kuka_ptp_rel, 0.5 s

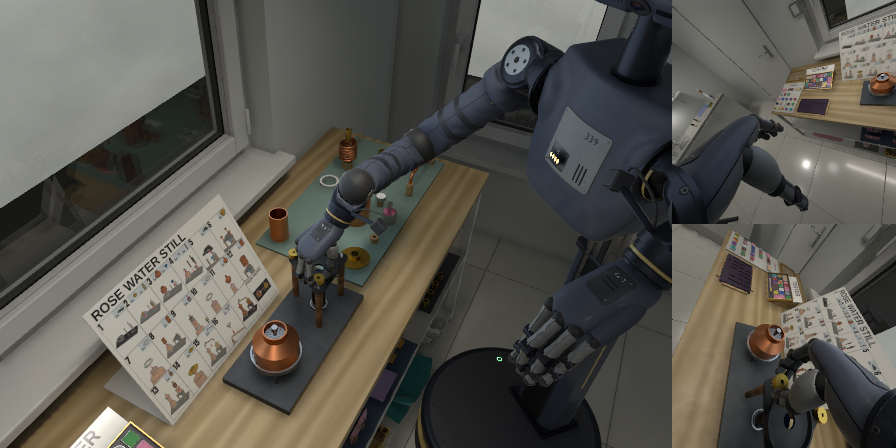R joints 28 29 -37 102 25 -72 26, 559 -144 186, 0 0 -100, 97 26 0, 19, tips 15 29 124, 24 62 125, 6 62 126, -10 43 57, -22 41 51. L joints 49 79 -10 128 83 -99 40, 411 351 520, 0 0 -100, -100 0 0, 96, tips 15 12 123, 21 -106 124, 4 -106 125, -13 -107 122, -28 -104 102. Torso joints 801. Base. Camera 810 645 1077, -26 -70 -66, -94 33 2

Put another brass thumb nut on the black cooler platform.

R: PTP_REL {A1 -0.44, A2 -0.12, A3 -0.19, A4 -0.77, A5 -0.36, A6 1.04, A7 -0.14}
R: GRIP(3.4)
L: PTP_REL {A1 0.04, A2 -0.06, A3 -0.05, A4 -0.04, A5 -0.05, A6 -0.03, A7 -0.03}
